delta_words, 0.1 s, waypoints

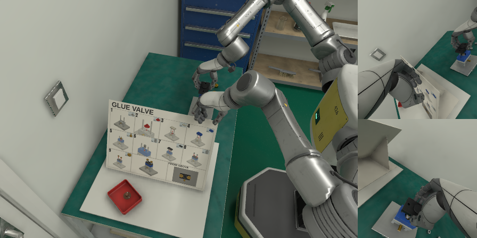R 132 788 858, -2 100 -9, -97 0 24, 37, tips 14 23 134, 25 76 136, 7 77 135, -12 76 131. L 117 646 547, 0 100 0, 86 0 -52, 24, tips 15 -30 134, 25 -71 135, 6 -71 135, -11 -72 131. Base. Camera 963, 2 77 64, 100 -2 0

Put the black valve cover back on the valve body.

R up 1 cw 1 close 15t500517496i499490498m500498499r500497499 L right 0 tipaway 0 close 1t500500500i500500500m500501500r500502500 B500500500
